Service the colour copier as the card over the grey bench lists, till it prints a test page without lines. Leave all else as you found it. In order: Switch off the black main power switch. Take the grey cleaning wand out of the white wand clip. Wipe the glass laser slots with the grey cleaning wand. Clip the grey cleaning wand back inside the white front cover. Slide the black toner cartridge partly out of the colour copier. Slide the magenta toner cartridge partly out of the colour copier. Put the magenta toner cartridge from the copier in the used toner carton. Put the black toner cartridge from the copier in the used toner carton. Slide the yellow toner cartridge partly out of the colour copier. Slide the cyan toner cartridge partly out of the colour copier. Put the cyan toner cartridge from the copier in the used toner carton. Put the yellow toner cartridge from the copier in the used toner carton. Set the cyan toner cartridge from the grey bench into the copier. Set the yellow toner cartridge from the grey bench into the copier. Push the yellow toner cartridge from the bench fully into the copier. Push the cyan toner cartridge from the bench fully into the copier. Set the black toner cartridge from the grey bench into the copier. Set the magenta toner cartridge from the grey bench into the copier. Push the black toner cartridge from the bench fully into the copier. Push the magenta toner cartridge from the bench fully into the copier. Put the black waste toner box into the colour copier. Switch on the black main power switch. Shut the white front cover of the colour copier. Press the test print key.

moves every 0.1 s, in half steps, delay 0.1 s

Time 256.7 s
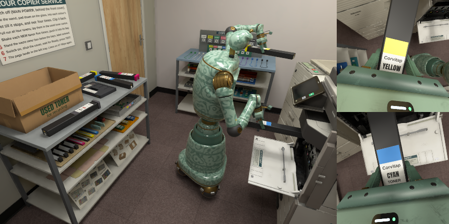C530 R674713563543588482459501409062e606693524 L722623732533589467430500428062e635578727

B491494514
B484490523
B478486532
B473482542
L496496499498500499500 B468478550
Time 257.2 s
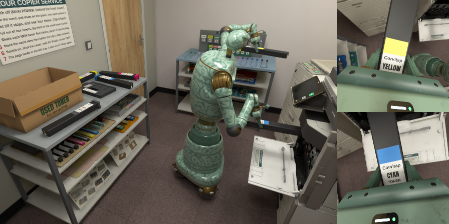C530 R670713568544588484466501406062e605693524 L707623739535589469435499424062e620578728

B463475556
B459472563
B456469570
B454467573
B451465576
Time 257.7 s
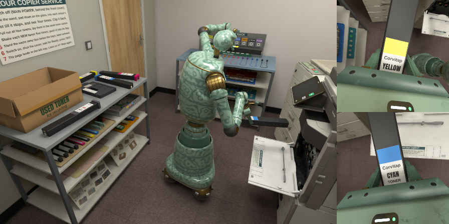C530 R654713581547588495488501401062e601693524 L652623757541588478454499411062e570578726

B449463579
B449463580
B449463580
B450464578
B452466575
